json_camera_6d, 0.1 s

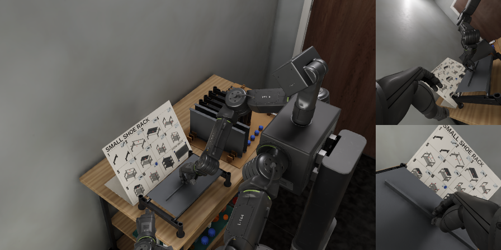R -10 244 1681, -5 73 68, -74 -49 46, 0, tips 13 33 104, 20 45 106, 5 46 104, -9 36 47, -18 35 43. L -130 348 1383, -2 20 98, 9 98 -19, 41, tips 7 -5 104, 18 -58 106, 3 -59 105, -8 -34 56, -18 -33 50. Base. Camera 1407, 0 -74 -67
{"right": {"position": [-0.010, 0.244, 1.681], "rotation": [-0.670, 0.480, -0.566, -0.740, -0.489, 0.462], "gripper": 0.000, "thumb": [0.013, 0.033, 0.104], "index": [0.020, 0.045, 0.106], "middle": [0.005, 0.046, 0.104], "ring": [-0.009, 0.036, 0.047], "little": [-0.018, 0.035, 0.043]}, "left": {"position": [-0.130, 0.348, 1.383], "rotation": [0.995, -0.086, 0.041, 0.092, 0.977, -0.194], "gripper": 0.041, "thumb": [0.007, -0.005, 0.104], "index": [0.018, -0.058, 0.106], "middle": [0.003, -0.059, 0.105], "ring": [-0.008, -0.034, 0.056], "little": [-0.018, -0.033, 0.050]}, "base": [0.000, 0.000, 0.000]}

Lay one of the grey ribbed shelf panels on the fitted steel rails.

{"right": {"position": [-0.009, 0.250, 1.687], "rotation": [-0.670, 0.479, -0.568, -0.741, -0.489, 0.461], "gripper": 0.001, "thumb": [0.020, 0.070, 0.079], "index": [0.014, 0.022, 0.092], "middle": [0.003, 0.026, 0.092], "ring": [-0.009, 0.036, 0.047], "little": [-0.018, 0.035, 0.043]}, "left": {"position": [-0.130, 0.348, 1.383], "rotation": [0.996, -0.086, 0.040, 0.092, 0.977, -0.193], "gripper": 0.041, "thumb": [0.007, -0.005, 0.104], "index": [0.019, -0.059, 0.106], "middle": [0.003, -0.060, 0.105], "ring": [-0.008, -0.034, 0.056], "little": [-0.018, -0.033, 0.050]}, "base": [0.000, 0.000, 0.000]}
